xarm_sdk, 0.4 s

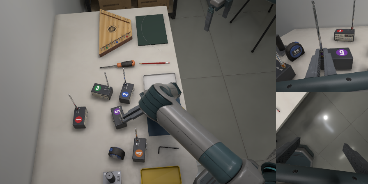R 721 -335 212, 0 0 -100, 0 -100 0, 128. L 660 328 71, 25 93 -26, 97 -26 -1, 10. Camera 228 550 1126, 41 -30 -86, -64 -77 -4
right.set_servo_cartesian([720.8, -334.7, 212.1, 180.0, 0.1, 0.0])
right.set_gripper_position(850)
left.set_servo_cartesian([660.2, 328.3, 70.9, -178.9, -74.8, 73.8])
left.set_gripper_position(64)

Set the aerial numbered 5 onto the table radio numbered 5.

right.set_servo_cartesian([720.8, -334.9, 212.0, 179.9, 0.1, 0.0])
left.set_servo_cartesian([659.4, 328.1, 68.9, -179.0, -74.3, 74.0])
left.set_gripper_position(157)
